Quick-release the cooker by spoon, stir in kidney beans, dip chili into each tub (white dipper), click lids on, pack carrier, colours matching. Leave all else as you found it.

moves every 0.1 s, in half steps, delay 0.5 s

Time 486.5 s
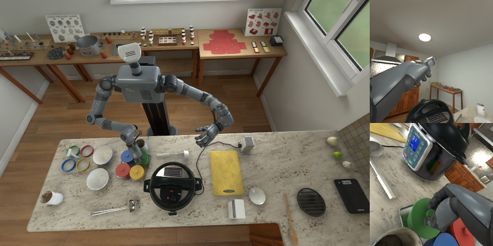C559 R419797359500600501545501411016t517525623i524555622m506559622r487556621e330765423 L515708353413540472507567574000t567405580i527419605m506415611r484421606e541752456

hold
hold
hold
hold
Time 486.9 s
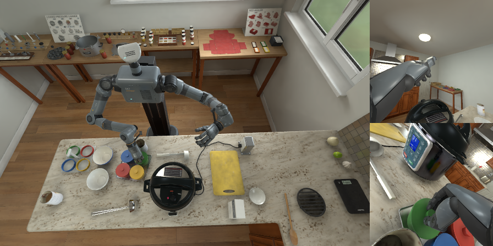C559 R419797359500600501545501411016t517524623i524555622m506559622r487556621e330765422 L515708353413540472507567574000t567405580i527419605m506415611r484421606e541752456

hold
hold
R497528497
R499520496
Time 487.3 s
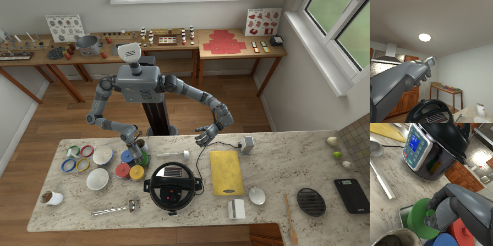C559 R419797359500600501545501411016t517524623i524555622m506559622r487556621e330765422 L515708353413540472507567574000t567405580i527419605m506415611r484421606e541752456

R499512496
R499506496
R497502499
R499500498
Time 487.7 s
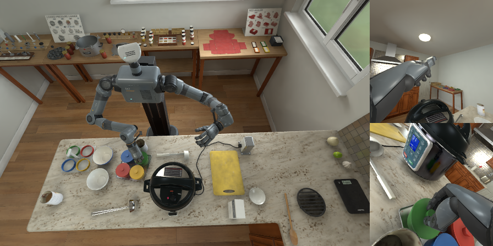C559 R419797359499600501545501411016t517524623i524555622m506559622r487556621e330765422 L515708353413540472507567574000t567405580i527419605m506415611r484421606e541752456

R500500500
Rt502519495i499492497
Rt502516496i499494498m500495499
Rt501513497i500495498
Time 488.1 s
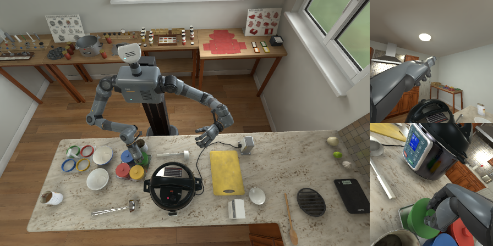C559 R419797358498600503545503411016t517526623i524556623m506560623r487556621e330764422 L515709352413540472507567574000t567405580i527419605m506415611r484421606e541752456

hold
Rt502513497
hold
hold
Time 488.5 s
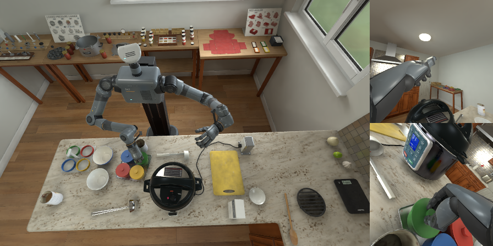C559 R418796358498600503545504411016t517527623i524557624m506561623r487556621e331764421 L515709352413540472507567574000t567405580i527419605m506415611r484421606e541751456

hold
R500504500
R500508500
R498512501t502515496
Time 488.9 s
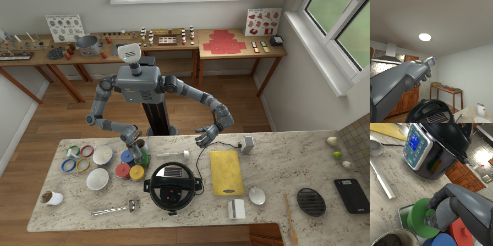C559 R418796358498600503545504411016t517526623i524557623m506561624r487556621e331764421 L515709352413540472507567574000t567405580i527419605m506415611r484421606e541751456

R498514501t502517496i499494498
R498516501t502519495i499493497m500495498
R497520499t502520494i499492497
R497522499
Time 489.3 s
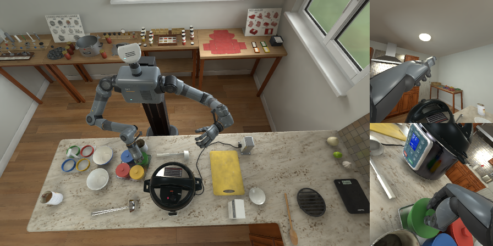C559 R419796358498600503545504411017t517526624i524557623m506561624r487556621e331764421 L515709352413540472507567574000t567405580i527419605m506415611r484421606e541751456

R498524501i499494498
R498526501
R498528501
R498530501t502521494m500497499
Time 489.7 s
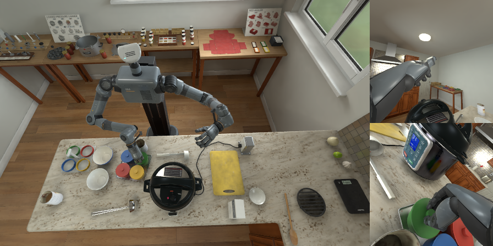C559 R419797358498600502545503411016t517526624i524556623m506560623r487556621e331765422 L515709353413540472507567574000t567405580i527419605m506415611r484421606e541751456

R498532501
R496534501
R496536501
hold
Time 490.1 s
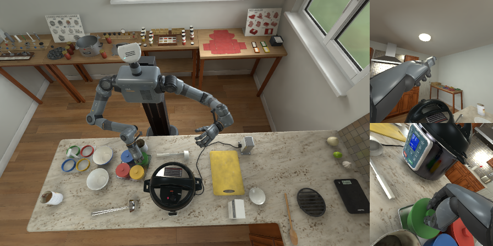C559 R419797358499600501545502411016t517525623i524556622m506560623r487556621e331765422 L515709353413540472507567574000t567405580i527419605m506415611r484421606e540752456

hold
hold
hold
R498526501
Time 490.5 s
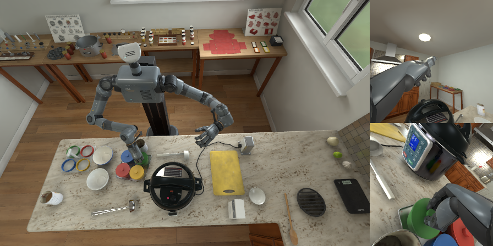C559 R419797358499600501545501411016t517525623i524556622m506560623r487556621e331765422 L515709353413540472507567574000t567405580i527419605m506415611r484421606e540752456

R498516501
R497508499
R498500501
R498496501
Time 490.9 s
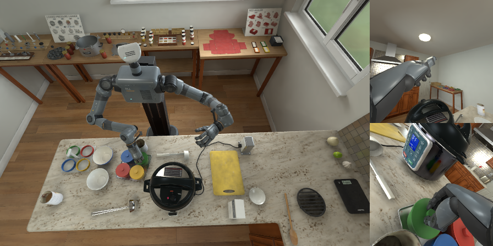C559 R419797358499600501545501411016t517525623i524555622m506560622r487556621e331765422 L515709353413540472507567574000t567405580i527419605m506415611r484421606e540752456

R497494499
R499496498t502516496i500494498
R503498497t501512497i500495498
R503498497
